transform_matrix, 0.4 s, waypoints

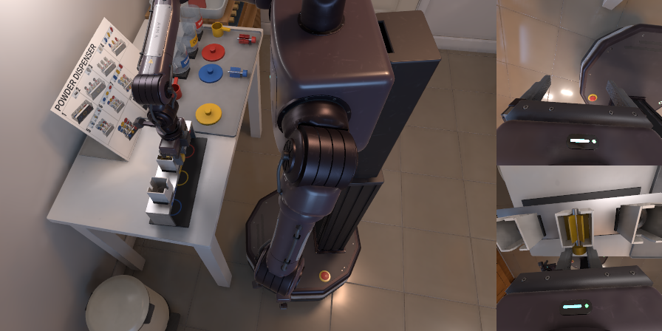R 412 -42 905, 1 4 -100, -14 -99 -4, 27. L 116 274 472, 0 0 -100, 0 -100 0, 110. Base. Camera 168 521 1807, 4 -50 -87, -100 2 -6
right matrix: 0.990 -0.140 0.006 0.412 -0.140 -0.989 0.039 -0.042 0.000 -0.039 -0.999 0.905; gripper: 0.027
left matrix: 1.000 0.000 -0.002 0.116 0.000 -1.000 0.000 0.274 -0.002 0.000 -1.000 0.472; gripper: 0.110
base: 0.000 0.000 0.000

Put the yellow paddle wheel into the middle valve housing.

right matrix: 0.989 -0.149 0.005 0.411 -0.150 -0.988 0.027 -0.042 0.001 -0.027 -1.000 0.903; gripper: 0.045
left matrix: 1.000 0.000 -0.001 0.116 0.000 -1.000 0.000 0.273 -0.001 0.000 -1.000 0.472
